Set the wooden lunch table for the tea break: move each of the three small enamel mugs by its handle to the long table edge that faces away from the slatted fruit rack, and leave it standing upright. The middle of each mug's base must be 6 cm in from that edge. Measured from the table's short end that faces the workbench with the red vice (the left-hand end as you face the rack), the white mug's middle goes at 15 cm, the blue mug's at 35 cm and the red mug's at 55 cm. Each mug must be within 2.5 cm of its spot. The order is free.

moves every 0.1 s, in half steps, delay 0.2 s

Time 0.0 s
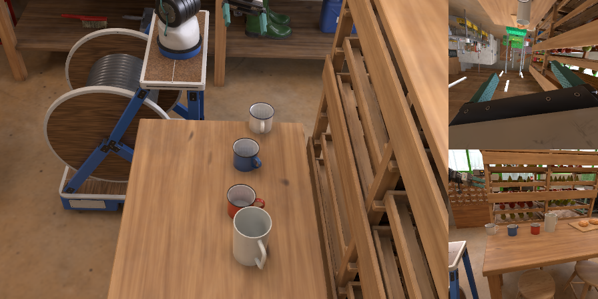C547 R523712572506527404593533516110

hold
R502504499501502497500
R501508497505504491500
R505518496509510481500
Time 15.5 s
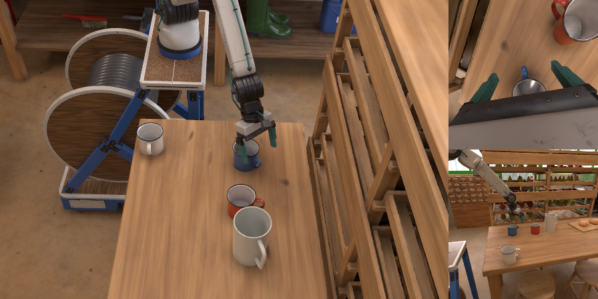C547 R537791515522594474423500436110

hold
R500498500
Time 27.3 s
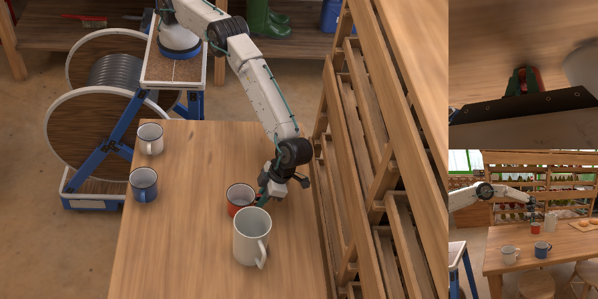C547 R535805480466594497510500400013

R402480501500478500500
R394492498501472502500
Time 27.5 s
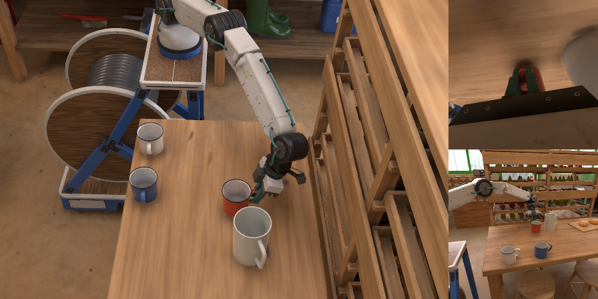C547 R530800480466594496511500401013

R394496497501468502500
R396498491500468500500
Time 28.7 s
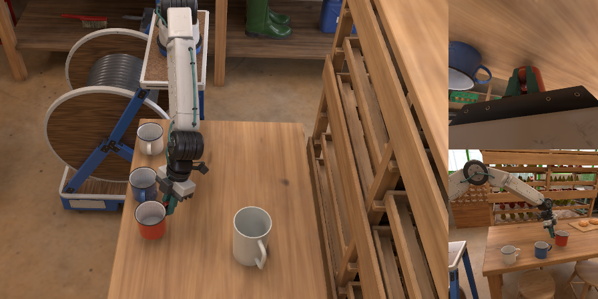C547 R465798463476594476572500431013

R467518480498488501500
R482518488498490501500
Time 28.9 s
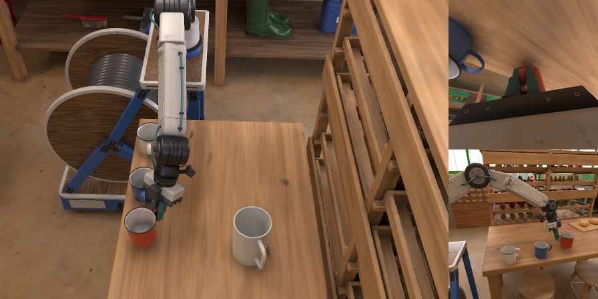C547 R458799459479594474578500437013

R494510496
R499506498500498500500
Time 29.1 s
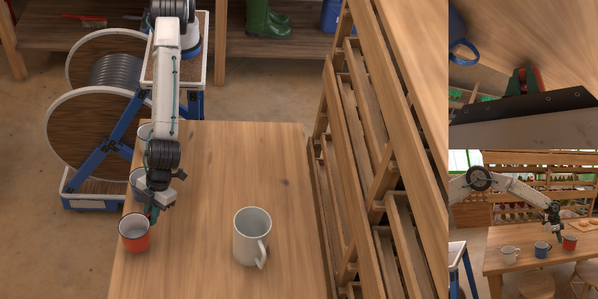C547 R454801456480594472581500441013

R500502500
hold
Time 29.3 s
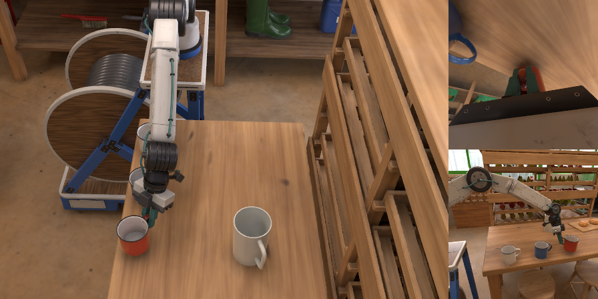C547 R454802456480594471582500443013

hold
R500508500
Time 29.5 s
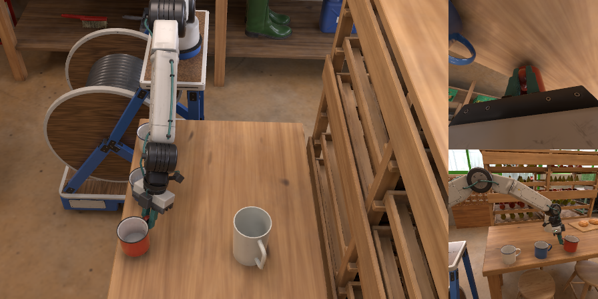C547 R454803456481594472582500443013

R500516500499500503500
R500518500
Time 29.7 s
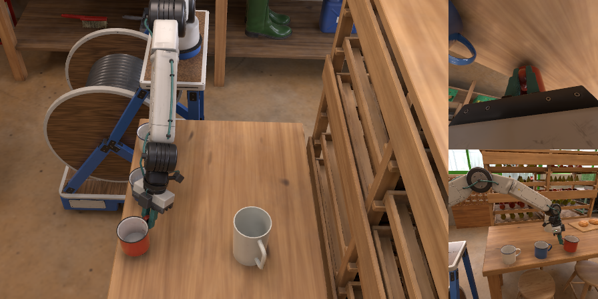C547 R454803456481594472582500443013

R500514500500500500522
R498510501
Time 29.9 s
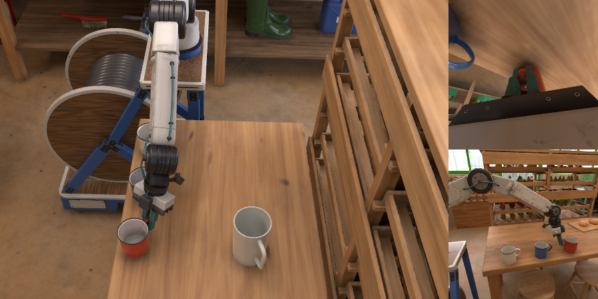C547 R454805456480594472582501443013

R500506500
R500502500
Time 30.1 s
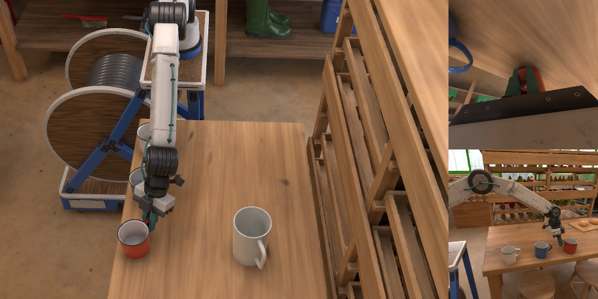C547 R453807456480594472582500443013

hold
hold
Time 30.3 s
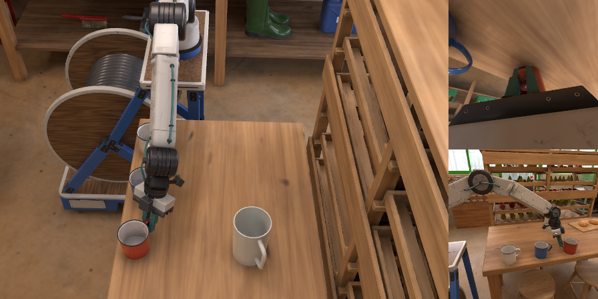C547 R454807456480594472582500443024

hold
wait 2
R500490500500500500540
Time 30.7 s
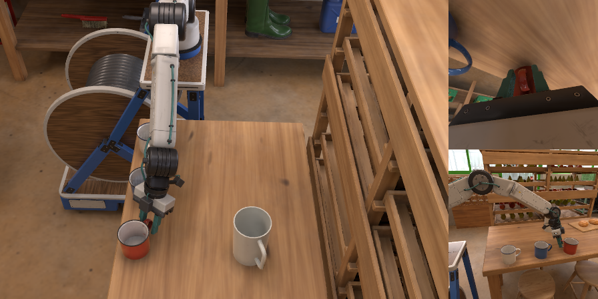C547 R453807456480594472582500443035

R500478500500500500540
R500460500500500500540
R501442502500500500540
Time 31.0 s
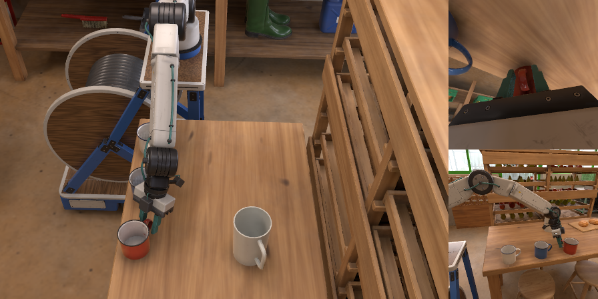C547 R453807456480594472582500443035

R501424506500500500536
R501416513
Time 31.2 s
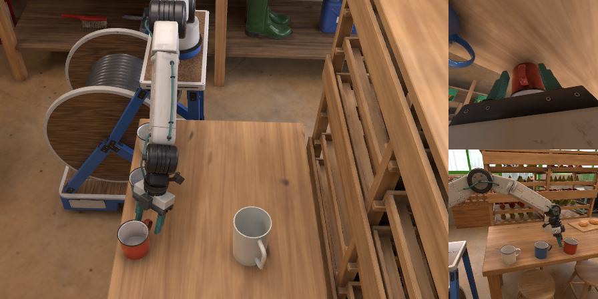C547 R453803456480594472582500443074

R500416526
R501424537
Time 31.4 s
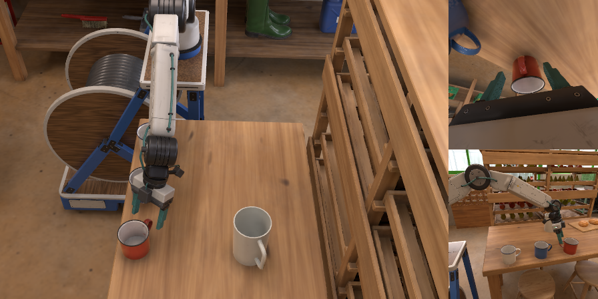C547 R454794456480594471582500443095

R500440539
R500456535
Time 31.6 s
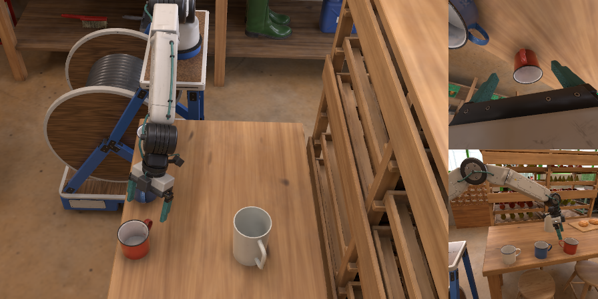C547 R454785459480594471582500443110

R502470525
R502482514
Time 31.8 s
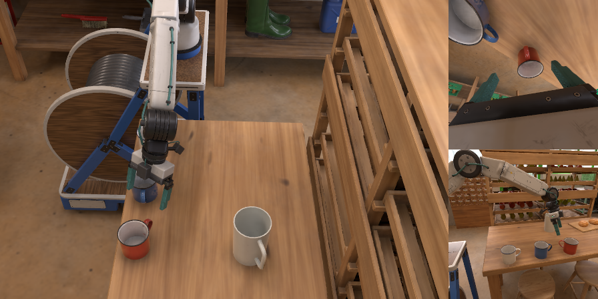C547 R454778463480594471582500443110

R501494506
R499498503
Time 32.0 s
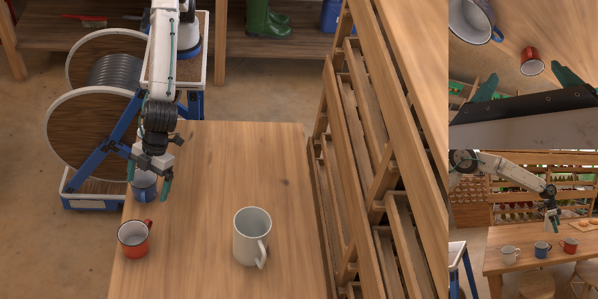C547 R454774466480594471582500443110

hold
hold
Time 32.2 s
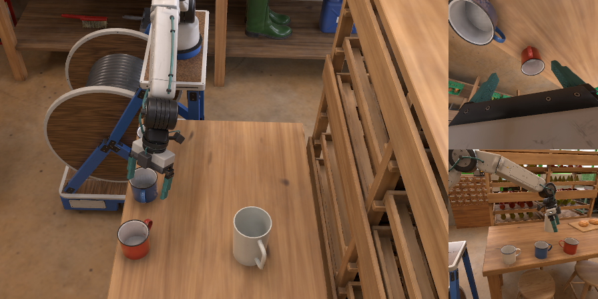C547 R454774467480594472582500443110

hold
hold
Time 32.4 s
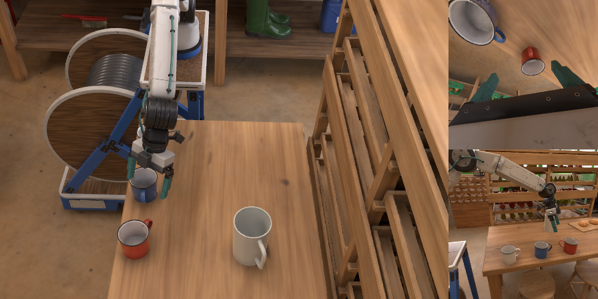C547 R454774467480594472582500443110

hold
hold
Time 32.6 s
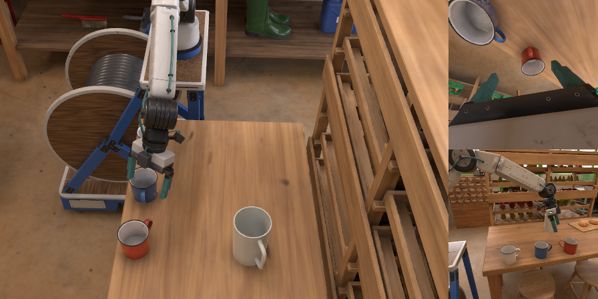C547 R454774467480594472582500443110

hold
hold
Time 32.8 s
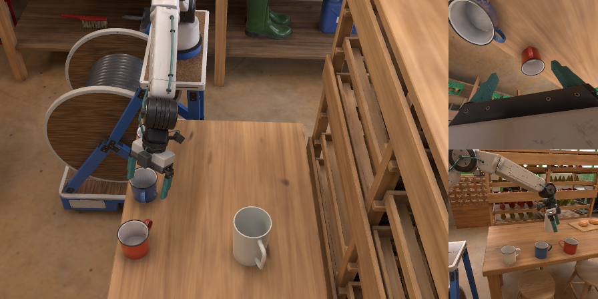C547 R454774467480594472582500443110

hold
hold
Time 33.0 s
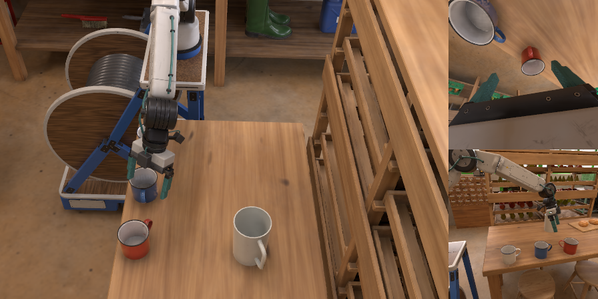C547 R454774467480594472582500443110

done
